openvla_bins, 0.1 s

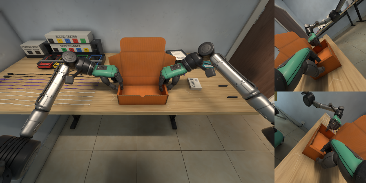R 128 -9 514, -13 70 70, -99 -10 -9, 0, tips 15 36 123, 16 56 124, 7 45 63, -10 43 56, -22 42 51. L -83 -18 503, 41 63 65, -91 31 27, 0, tips 15 -34 125, 17 -55 126, 6 -44 64, -10 -42 57, -22 -41 52. Base. Head 0 31. Camera 1196, 0 -71 -71

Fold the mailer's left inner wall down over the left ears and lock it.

128 128 128 128 128 128 0 128 128 128 128 128 128 128 128 128 128 128 128 128 128 128 128 129 129 128 128 128 0 128 128 128 128 128 128 128 127 127 128 128 128 128 128 128 128 128 128 128 128
